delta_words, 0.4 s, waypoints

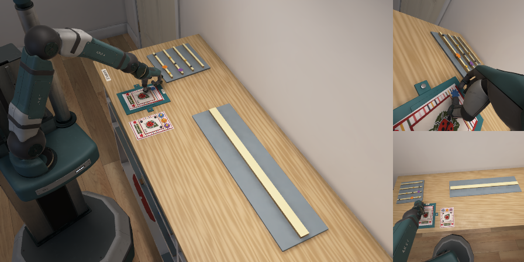R -180 1055 1233, 1 100 1, 69 -1 73, 13, tips 17 27 107, 18 67 108, 6 43 74. Base. Camera 1063, 0 73 68, 100 0 0

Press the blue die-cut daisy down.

R left 2 near 2 tipleft 1 close 3t500503499i500497499m500500499
